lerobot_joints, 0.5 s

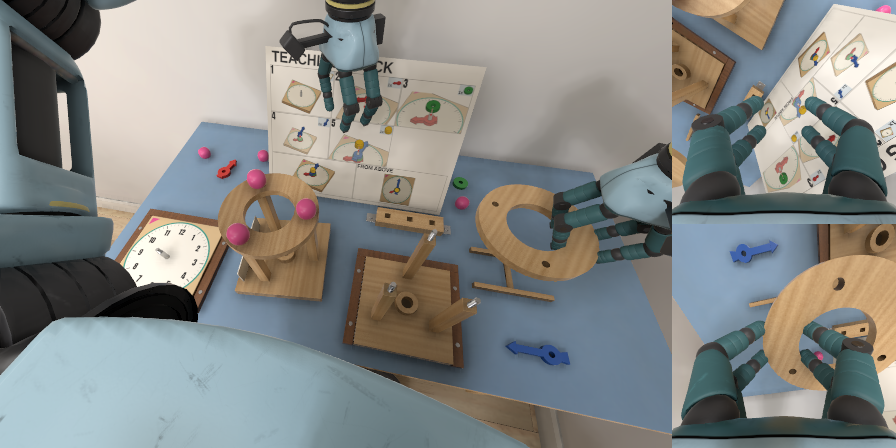R joints 124 61 -108 119 -71 93 147, 400 -227 200, 0 -1 -100, 2 100 -1, 33, tips 19 -24 130, 19 25 131, -19 25 131, -19 -24 131. L joints 124 36 -108 91 -63 92 98, 484 148 250, 1 -1 -100, 69 72 0, 42, tips 19 29 131, 19 -29 131, -19 -29 131, -19 29 131. Torso joints 541. Head 21 58. Camera 117 24 516, 49 19 -85, 36 -93 0
{"right_j1.pos": 123.8, "right_j2.pos": 60.7, "right_j3.pos": -108.3, "right_j4.pos": 119.1, "right_j5.pos": -70.9, "right_j6.pos": 92.8, "right_j7.pos": 147.2, "right_grip.pos": 30, "right_thumb_x.pos": 18.8, "right_thumb_y.pos": -24.3, "right_thumb_z.pos": 130.0, "right_index_x.pos": 18.6, "right_index_y.pos": 24.9, "right_index_z.pos": 130.7, "right_middle_x.pos": -18.6, "right_middle_y.pos": 25.1, "right_middle_z.pos": 130.9, "right_ring_x.pos": -18.6, "right_ring_y.pos": -24.2, "right_ring_z.pos": 130.5, "left_j1.pos": 123.7, "left_j2.pos": 35.6, "left_j3.pos": -107.6, "left_j4.pos": 91.3, "left_j5.pos": -63.2, "left_j6.pos": 92.0, "left_j7.pos": 98.4, "left_grip.pos": 37, "left_thumb_x.pos": 18.6, "left_thumb_y.pos": 29.0, "left_thumb_z.pos": 131.1, "left_index_x.pos": 18.6, "left_index_y.pos": -28.8, "left_index_z.pos": 131.2, "left_middle_x.pos": -18.6, "left_middle_y.pos": -28.7, "left_middle_z.pos": 131.0, "left_ring_x.pos": -18.6, "left_ring_y.pos": 28.7, "left_ring_z.pos": 130.9, "t1.pos": 540.9, "pan.pos": 21.3, "tilt.pos": 58.1}

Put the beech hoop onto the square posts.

{"right_j1.pos": 122.9, "right_j2.pos": 41.8, "right_j3.pos": -96.4, "right_j4.pos": 121.6, "right_j5.pos": -60.5, "right_j6.pos": 90.9, "right_j7.pos": 118.4, "right_grip.pos": 16, "right_thumb_x.pos": 18.9, "right_thumb_y.pos": -1.8, "right_thumb_z.pos": 120.8, "right_index_x.pos": 18.6, "right_index_y.pos": -10.9, "right_index_z.pos": 112.8, "right_middle_x.pos": -18.6, "right_middle_y.pos": -11.0, "right_middle_z.pos": 112.9, "right_ring_x.pos": -18.6, "right_ring_y.pos": 11.4, "right_ring_z.pos": 112.7, "left_j1.pos": 123.6, "left_j2.pos": 35.7, "left_j3.pos": -107.6, "left_j4.pos": 91.5, "left_j5.pos": -63.3, "left_j6.pos": 91.8, "left_j7.pos": 98.4, "left_grip.pos": 37, "left_thumb_x.pos": 18.6, "left_thumb_y.pos": 29.1, "left_thumb_z.pos": 131.1, "left_index_x.pos": 18.6, "left_index_y.pos": -29.0, "left_index_z.pos": 131.2, "left_middle_x.pos": -18.6, "left_middle_y.pos": -28.8, "left_middle_z.pos": 131.0, "left_ring_x.pos": -18.6, "left_ring_y.pos": 28.8, "left_ring_z.pos": 130.8, "t1.pos": 542.6, "pan.pos": 21.3, "tilt.pos": 58.1}
